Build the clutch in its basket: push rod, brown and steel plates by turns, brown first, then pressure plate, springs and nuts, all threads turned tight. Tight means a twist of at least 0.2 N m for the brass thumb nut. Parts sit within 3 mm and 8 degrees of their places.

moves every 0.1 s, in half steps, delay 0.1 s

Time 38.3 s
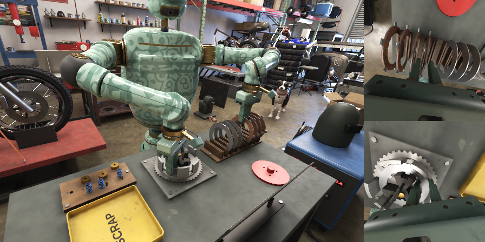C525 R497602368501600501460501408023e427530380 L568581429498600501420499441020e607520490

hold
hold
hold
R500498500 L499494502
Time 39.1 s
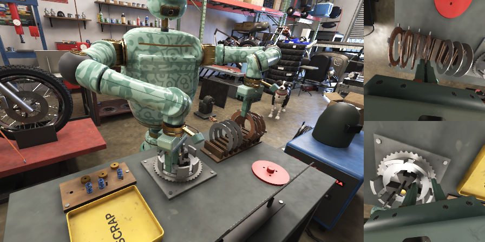C525 R497597368501600501460501408036e427528380 L568573429498600501420499441004e607518491

R500430500 L500400500
R500430500503500499500 L499398497500498500500
R502432501504500495500 L486402487496498505500
R502436501507500490500 L469414476491500511500
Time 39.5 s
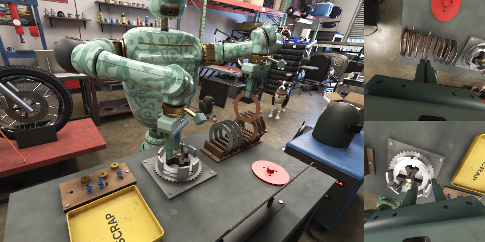C525 R497582368502600501460502408036e426519380 L568551428498600500420498440004e605507491

R505450504511500485500 L449450462485500520500
R507464505514500484500 L433488453480500526500
R507474503514500482500 L427508448478500530500
R509478504513500480500 L426514446477500532500
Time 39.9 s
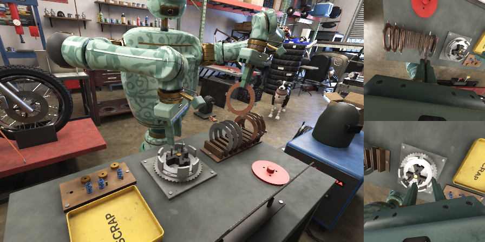C525 R498572368512599510461514409036e421516380 L556543419482598488422479442004e604505487

R507478505513500480500 L425514447476500531500
R507476505515500480500 L426514450476500531500
R508476506515500480500 L426514450476498531500
R507476505513498480504 L427514448477498532500e495546476
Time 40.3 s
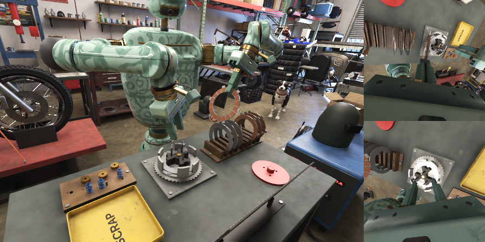C525 R500567369527594520465529411036e417519380 L540546408462588472429453447004e603515481

R507476505513500480500 L427512448476500531500e492544474
R507476505515500480500 L426510450476500529500
R507476505514500484500 L427510453476500529500
R505480504511500485500 L431510454478500530500
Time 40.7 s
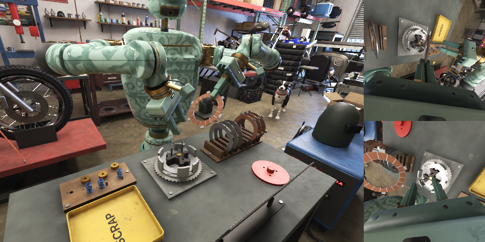C525 R502562370540586530470543415040e413522380 L525548396444572459442431457004e601524474

R503486503507500488500 L448508464483500523500
R501492503505500493500 L465506476486498516500
R501494503502500496500 L481502489
hold
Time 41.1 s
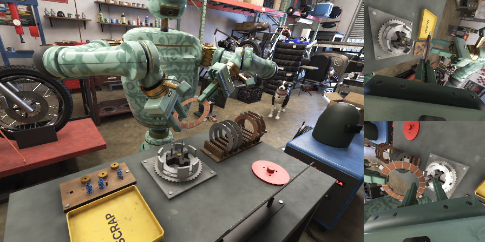C525 R502560370546582535474550417040e411524380 L515550389435558451454419465004e598534469

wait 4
L499500502
hold
hold
hold
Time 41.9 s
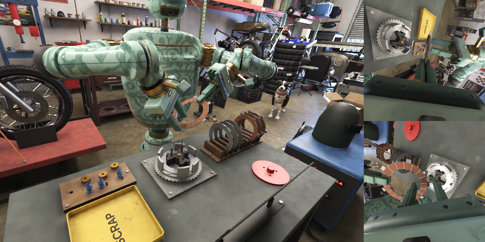C525 R502560371546582535474550417040e411525380 L514550389435558451454418465004e598534469

R507510503499498497500
R513518506500496496500
R512520507
R508514506
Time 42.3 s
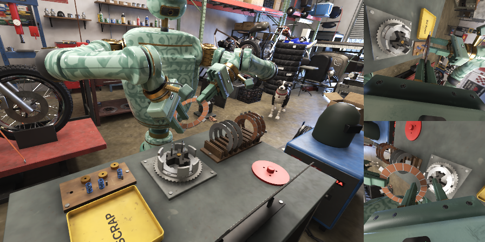C525 R504562371547581535476550417040e412526380 L514550389435558451454418465004e598534469

R504508506498500499500
hold
R499500502
R500500500
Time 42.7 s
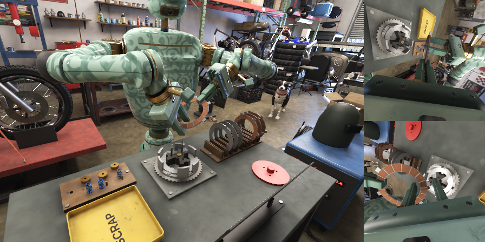C525 R505564372548581535477550417040e412527380 L514550389435558451454418465004e598534469

R500500500500500500460
hold
R499500502
hold
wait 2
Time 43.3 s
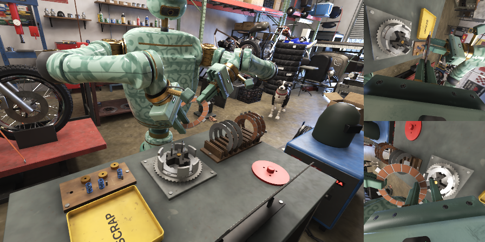C525 R505564372548581535477550417027e412528380 L514550389435558451454418465004e598534469

L500498500499500502516
hold
hold
hold
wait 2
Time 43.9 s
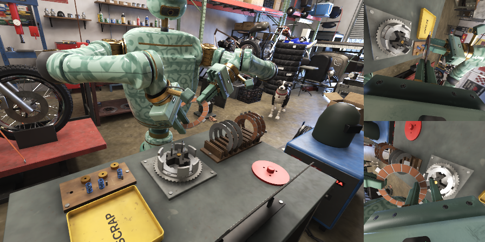C525 R505564372547581535476550417027e412527380 L514550389435558451454418465004e598535469

L499500502
hold
L510490511
L531474524
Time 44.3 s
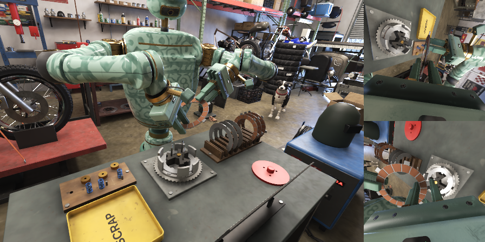C525 R505564372547581535477550417027e412528380 L514550389435557451454418465020e598535469

R499502502498500504500 L545474533505500493500
R496508498494500508500 L546490535514502482500
R492516494489500515500 L539508530520502474500
R486520492486500522500 L532520523522500470500
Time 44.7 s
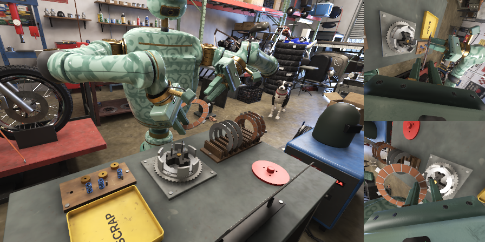C525 R505565372545583533475547416027e413527380 L523546395438563454450422462020e602530475

R484522491482502525500 L528526521523500468500
R486524492482502525500 L528526521524500469500
R485524494482500525500 L528524521524500469500
R484524491482500525500 L528524521522500470500
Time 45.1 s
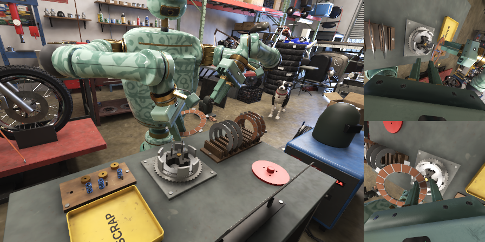C525 R502570370530593522467532411027e416522380 L529551400454582466434443451020e601521473

R484522491483502523500 L528524521522500470500
R486522492483502523500 L528524521524500469500
R486528492483500523500 L528522521524502469500
R486538492484500521500 L528522521522502470500
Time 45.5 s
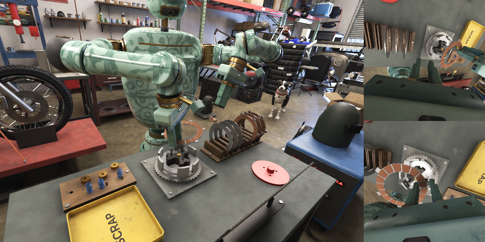C525 R499576368513599509462513408027e421518380 L535557404474595482424469443020e597514469

R489546495488502517500 L526534520519500471500
R494552499493500510500 L522554519518500475500
R497548501498500504500 L516562514514500482500
R499538502 L508556508
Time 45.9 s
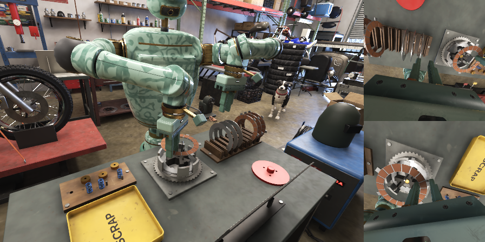C525 R497586366500600500461500408027e426520380 L541565409494600497420494441020e594510464

R499524502 L501536503
L499514502
hold
hold
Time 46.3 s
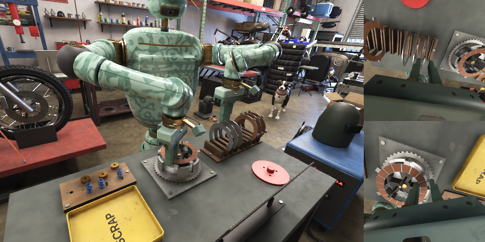C525 R497592366500600500461500408027e427523380 L542574409498600501420498440020e593513462

hold
hold
R500502500 L498518504501500498500
R500504500499498497500 L498538504500500496500
R500514500 L498542504
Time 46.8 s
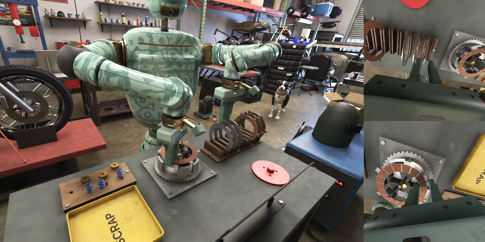C525 R497592366500600500461500408027e427523380 L542575410498600501420499440020e593514462

R499522502500500500500 L497532501
R499528502 L499516502
R500528500 L499504502
R499528502
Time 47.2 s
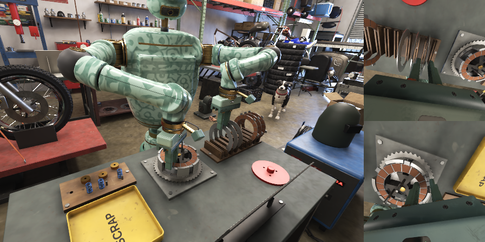C525 R497597366500600500461500408027e427526380 L542582410500600501420500440020e593518461

R499524502
R499512502
hold
R499500502
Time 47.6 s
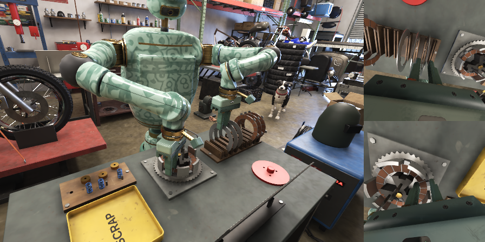C525 R497601366501600500461500408027e427529380 L542582410500600500420500440020e593518461

hold
R499500502500500500510 L500500500500500500480
hold
hold
hold
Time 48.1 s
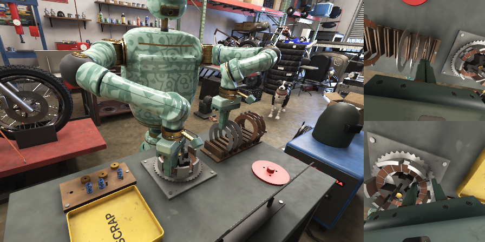C525 R497602366500600500461500408037e427529380 L542582410500600500420500440002e593518461

R500496500 L499494502
R500482500 L499470502
R500462500 L500442500
R500442500 L500416500
R500430500 L498404499
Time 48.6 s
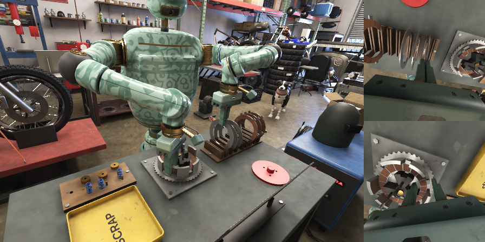C525 R497598366501600500462500408037e427527380 L542576410500600500420500440002e593514462

R499424502501500498500 L490402493493496506500
R501424503503500497500 L478412486485494513500
R503430503509500495500 L469444482480492520500e510496513
R508440508515500491500 L463478479476488524500e514518513
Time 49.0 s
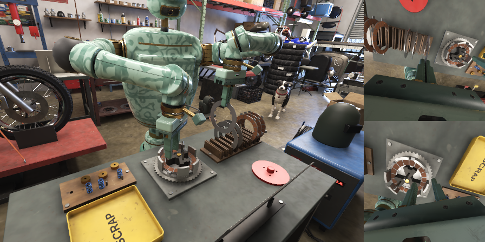C525 R497582366502600501461501408037e425518380 L539556408495600495421493439002e592505464

R509458508521500487500 L459494478474488526500
R509470508522500485500 L459494478474488526500
R509474510522500485500 L459494478474488526500
R509474510522500485500 L459494478474488526500
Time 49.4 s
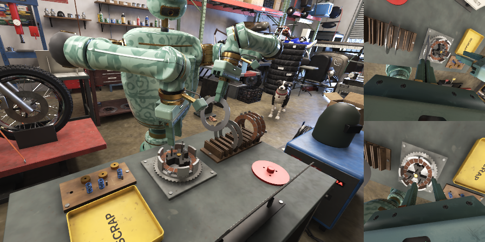C525 R499572368510598514462517409037e423516380 L531553403478595476430467436002e595511466

R509474510522500485500 L459494478474488526500
R509474508522500484503 L459494478474490526500
R509474508524500484500 L461492479474490526500
R509474510523500486500 L461492479474488526500
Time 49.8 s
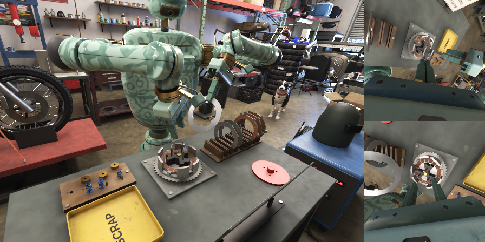C525 R501566370521593531466536413040e421518380 L523552398465582455445443439002e598520468

R509474510519500487500 L463492479474488526500
R508478508516500488500 L464492482474490524500
R506484507513502490500 L472492485479492517500
R504490506509500495500 L480494491486494511500
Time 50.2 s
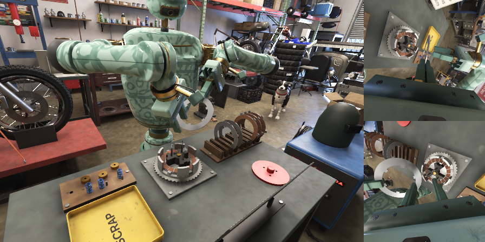C525 R503561372530584544470553420040e421520380 L515550393456564437462423448002e598529468

R501494503 L490496498492498508500
hold
hold
hold
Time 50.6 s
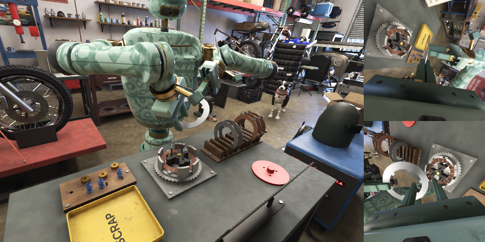C525 R503560372532582548472556422040e421521380 L512550392454557432468418452002e597533468

hold
hold
R503506508501502498500
R507514514501504498500
R505514513
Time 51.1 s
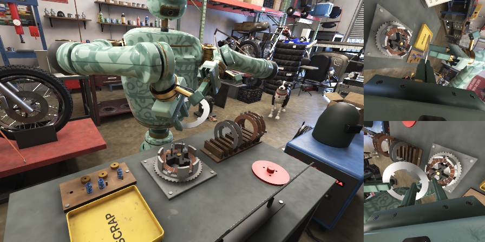C525 R503560373532582548471557423040e421521380 L512550392454557432468418452002e597533468

R504512511
R504508506
hold
hold
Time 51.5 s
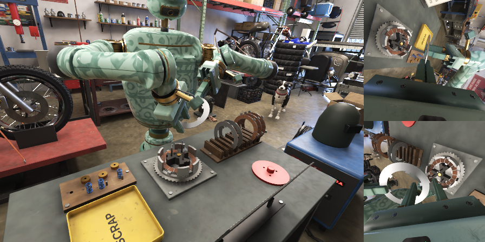C525 R505563375533582547471557423040e421523380 L512550392454558432468418452002e597533468

R499500502500500500460
hold
hold
hold
